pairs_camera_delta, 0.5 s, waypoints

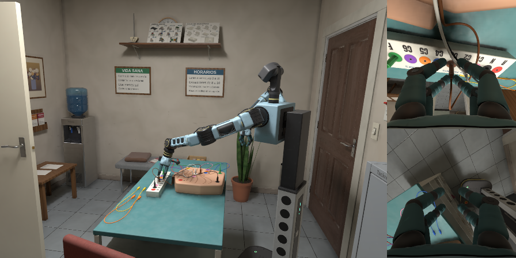R 429 124 2039, 5 97 26, 79 12 -61, 24, tips 18 -20 131, 19 20 131, -19 20 131, -19 -20 131. L -209 302 1623, -30 94 15, 5 18 -98, 18, tips 19 17 131, 19 -16 132, -19 -8 130, -19 8 130. Base. Camera 693, 2 -98 -19

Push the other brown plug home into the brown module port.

R: position x=+1 y=+0 z=+0 grip=-1 index index_x=+0 index_y=+0 index_z=+0 middle middle_x=+0 middle_y=+0 middle_z=+0 ring ring_x=+0 ring_y=+0 ring_z=+0 | L: position x=+1 y=+9 z=+1 grip=-1 thumb thumb_x=+0 thumb_y=+0 thumb_z=+0 index index_x=+0 index_y=+0 index_z=+0 middle middle_x=+0 middle_y=+19 middle_z=-10 ring ring_x=+0 ring_y=-19 ring_z=-10 | base forward=+0 left=+0 turn_left=+0.0
